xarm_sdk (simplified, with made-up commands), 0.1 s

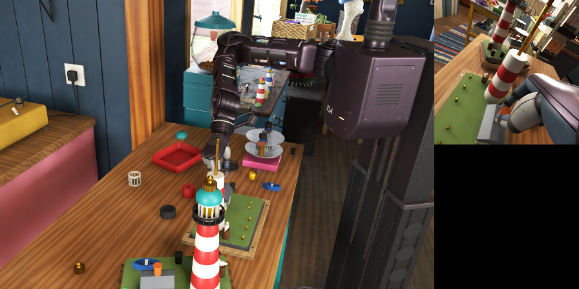R 415 -14 116, -18 19 -97, 70 71 1, 2, tips 13 28 104, 14 46 106, 6 38 53, -9 36 47, -18 35 43. Base. Camera 668 855 652, -23 -87 -44, -97 23 5
arm.set_servo_cartesian([414.9, -13.9, 116.5, 179.4, -15.0, 135.7])
arm.set_gripper_position(20)
arm.move_thumb(13.3, 27.7, 104.3)
arm.move_index(13.7, 46.5, 105.7)
arm.move_middle(5.7, 37.9, 52.9)
arm.move_ring(-8.5, 36.3, 46.9)
arm.move_little(-18.4, 35.0, 42.6)
base.move(0.0, 0.0, 0.0)

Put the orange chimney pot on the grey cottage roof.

arm.set_servo_cartesian([415.1, -13.4, 109.1, 179.0, -16.1, 135.7])
arm.set_gripper_position(0)
arm.move_thumb(15.7, 42.7, 99.2)
arm.move_index(15.9, 31.4, 99.6)
arm.move_middle(5.7, 37.8, 52.7)
arm.move_ring(-9.0, 35.7, 47.5)
arm.move_little(-18.1, 35.0, 42.6)
base.move(0.0, 0.1, 0.0)
